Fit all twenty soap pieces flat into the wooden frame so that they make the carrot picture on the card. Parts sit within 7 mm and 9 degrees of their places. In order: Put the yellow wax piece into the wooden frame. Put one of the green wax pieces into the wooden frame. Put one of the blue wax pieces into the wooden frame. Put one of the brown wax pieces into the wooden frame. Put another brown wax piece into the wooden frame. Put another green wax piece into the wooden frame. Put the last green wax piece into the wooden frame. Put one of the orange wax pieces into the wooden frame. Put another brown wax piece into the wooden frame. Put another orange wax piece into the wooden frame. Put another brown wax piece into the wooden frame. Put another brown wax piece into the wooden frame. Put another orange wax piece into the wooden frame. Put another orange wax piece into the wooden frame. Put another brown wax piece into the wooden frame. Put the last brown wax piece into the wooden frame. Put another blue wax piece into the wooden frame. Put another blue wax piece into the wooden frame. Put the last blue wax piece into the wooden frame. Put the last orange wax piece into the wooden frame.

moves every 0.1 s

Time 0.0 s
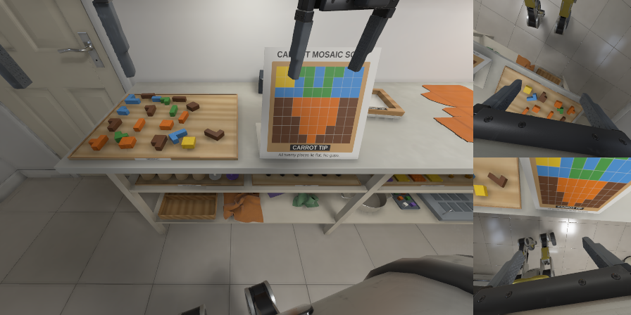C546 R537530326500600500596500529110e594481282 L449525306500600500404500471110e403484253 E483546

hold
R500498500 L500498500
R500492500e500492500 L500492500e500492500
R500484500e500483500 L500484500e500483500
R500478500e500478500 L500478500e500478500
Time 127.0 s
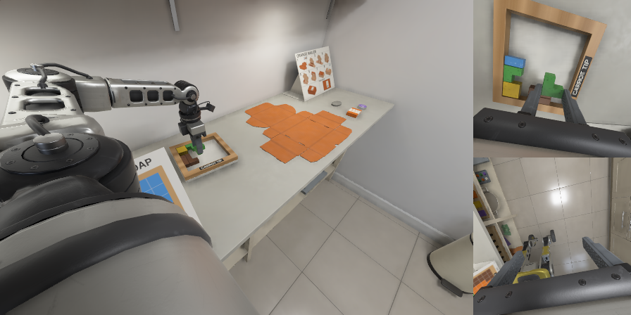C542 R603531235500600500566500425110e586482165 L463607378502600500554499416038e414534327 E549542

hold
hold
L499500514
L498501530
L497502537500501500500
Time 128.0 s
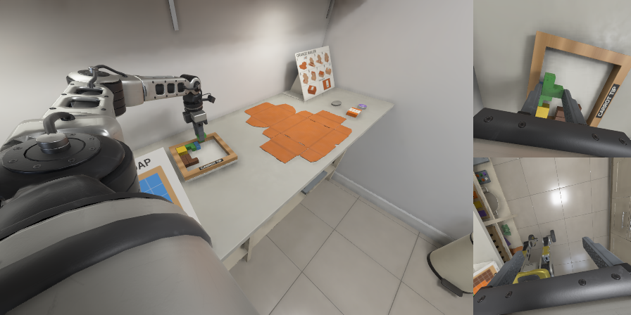C542 R603531235500600500566500425110e586482165 L461610401502600500553499415038e428538337 E549542

L499509508
L499509502
L500505500
hold
hold
L500500500
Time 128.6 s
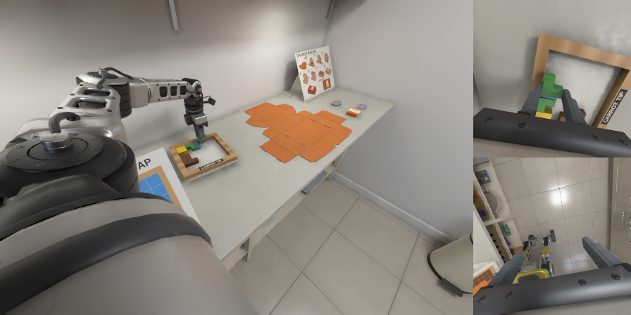C542 R603531235500600500566500425110e586482165 L460613403502600500553499415038e431539339 E549542

L500502500500501500500
L501503500
L501504500
L500505500
L500506500
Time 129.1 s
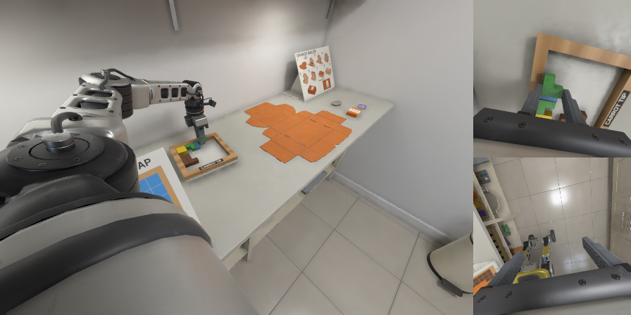C542 R603531235500600500566500425110e586482165 L461615403502600500552499415038e432540339 E549542

L500505500
L500505500
L499505500
L499505500
hold
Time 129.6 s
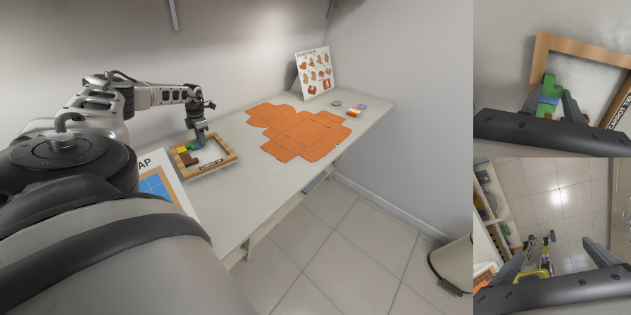C542 R603531235500600500566500425110e586482165 L460618402502600500552499415038e432540339 E549542

hold
hold
L500500501500500500510
L500500501500500500506
L500500500
hold
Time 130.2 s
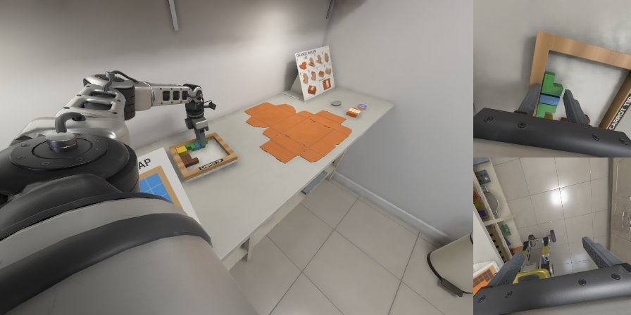C542 R603531235500600500566500425110e586482165 L460618403502600500552499415044e432540339 E549542

hold
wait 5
L497487496500497500486
L493473490500494500500
L485467477500487500500
L477468465499479500500
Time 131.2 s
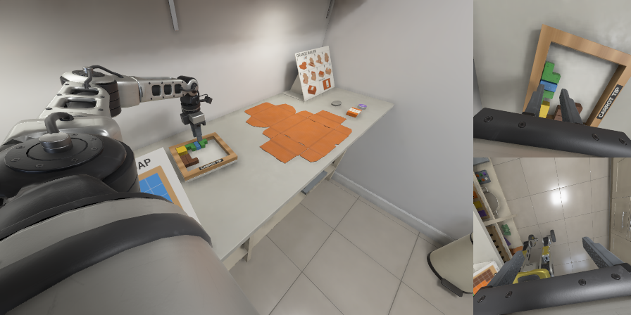C542 R603531235500600500566500425110e586482165 L457608398501600501561500421030e424537335 E549542

L473471458499474500500
L472475456499471500500
L472478456499469500500e463495460
L471481456499468500500e468496458
L471488454499468499500e472494456
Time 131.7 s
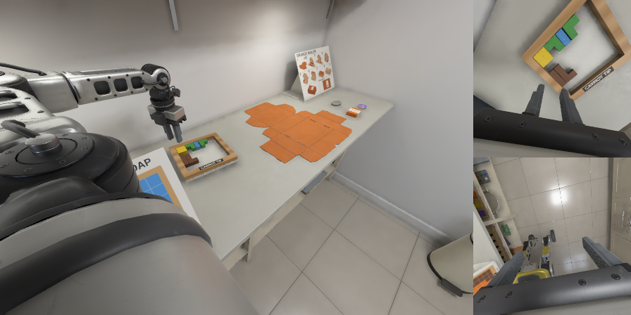C542 R603531235500600500566500425110e586482165 L442595375501600501593499463030e403532314 E549542

L471498454498469499500e476493455
L475518460498471499500e483495462
L481535469499474500500e490497474
L489540481499481500500e496500489
L495534492499488500500e500502501
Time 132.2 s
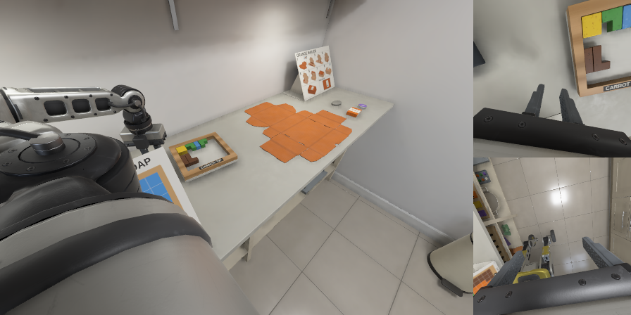C542 R603531235500600500566500425110e586482165 L431605356502600501599498512030e395529297 E549542

L499520498499494500500e501503504
L500507500500498500500
hold
hold
B498500500
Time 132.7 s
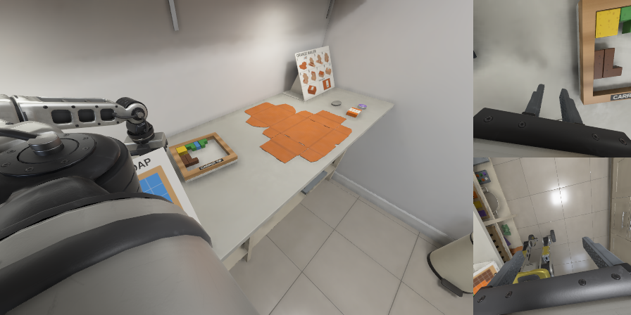C542 R603531235500600500566500425110e586482165 L430611356502600500598498518030e395530298 E549542

B490500500
B476500500
B462500501
L498499498 B455500501
B459500500
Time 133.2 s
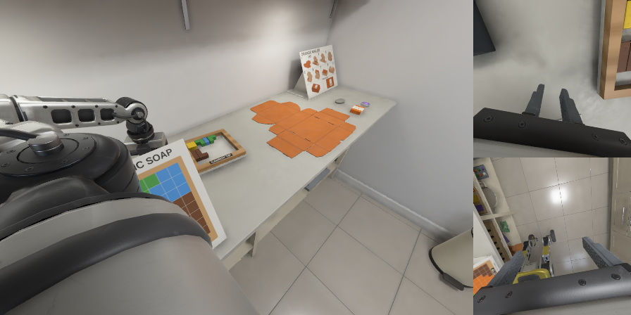C542 R603531235500600500566500425110e586482166 L430611356502600500598498517030e395530298 E549542

B472500500
B488500501
B493500509
B487500521
L498500499 B476499535
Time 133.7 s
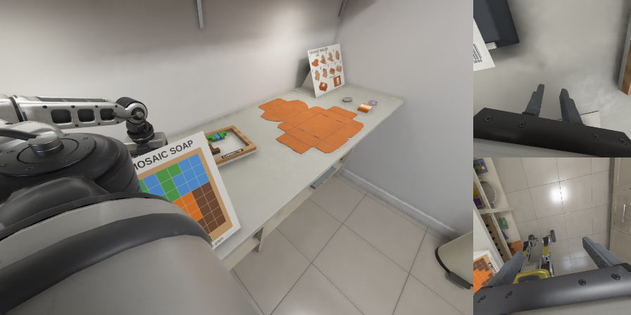C542 R603531235500600500566500425110e585482165 L430611355501600500598499517030e394530297 E549542

R496498498 B466498548
R498499500 B458498558
L499500499 B453498566
B449497571
B448496574
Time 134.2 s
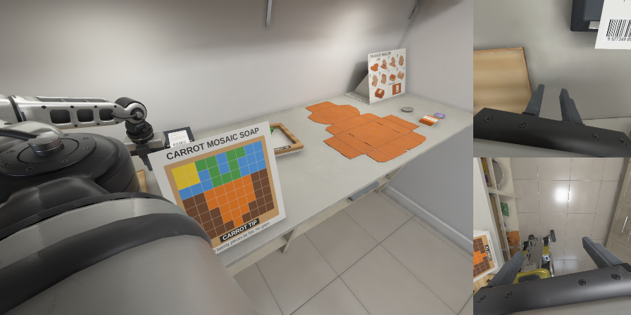C542 R603531236500600500566500425110e586482165 L430611355502600500598498517030e395530297 E549542

R500500499 L500499499 B448496573
B451497569
B456497563
B462498554
B470499543
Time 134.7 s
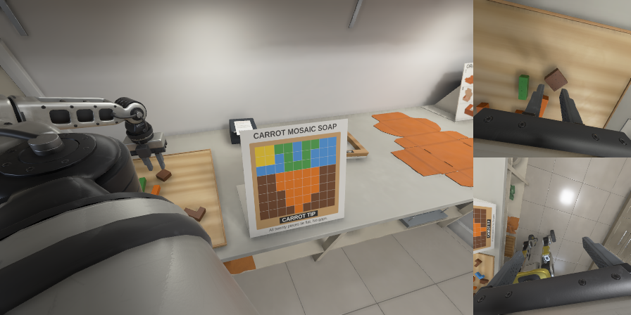C542 R603531236500600500566500425110e586482166 L430611355502600500598498517030e395530297 E549542

R502501500 B479499530
R502501500 L502500501 B489499516
R502501499 L503500502
hold
hold
